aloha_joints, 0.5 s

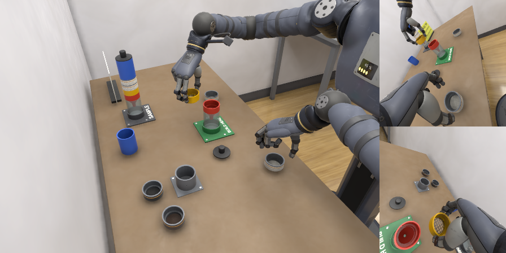R joints 36 66 -24 112 75 -73 2, 512 -320 158, 0 -1 -100, 87 50 0, 51, tips 15 13 124, 24 79 125, 6 79 125, -10 42 56, -22 42 51. L joints 76 26 -96 129 43 -65 54, 351 -52 74, 0 0 -100, -54 84 0, 71, tips 15 -3 124, 24 -89 125, 7 -90 125, -10 -40 66, -22 -39 59. Torso joints 681. Camera 781 387 630, -27 -73 -63, -92 38 -5
[1.322, 0.445, -1.681, 2.251, 0.751, -1.127, 0.944, 0.74, 0.015, -0.003, 0.124, 0.024, -0.089, 0.125, 0.007, -0.090, 0.125, -0.010, -0.040, 0.066, -0.022, -0.039, 0.059, 0.623, 1.147, -0.427, 1.950, 1.303, -1.266, 0.030, 0.53, 0.015, 0.013, 0.124, 0.024, 0.079, 0.125, 0.006, 0.079, 0.125, -0.010, 0.042, 0.056, -0.022, 0.042, 0.051, 0.681]

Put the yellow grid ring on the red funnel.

[1.323, 0.444, -1.681, 2.251, 0.751, -1.128, 0.945, 0.74, 0.015, -0.004, 0.124, 0.024, -0.089, 0.125, 0.006, -0.090, 0.125, -0.010, -0.040, 0.066, -0.021, -0.039, 0.059, 0.416, 1.330, -0.353, 2.249, 1.216, -1.157, 0.377, 0.38, 0.016, 0.030, 0.122, 0.023, 0.070, 0.124, 0.006, 0.071, 0.123, -0.010, 0.042, 0.056, -0.021, 0.042, 0.051, 0.681]
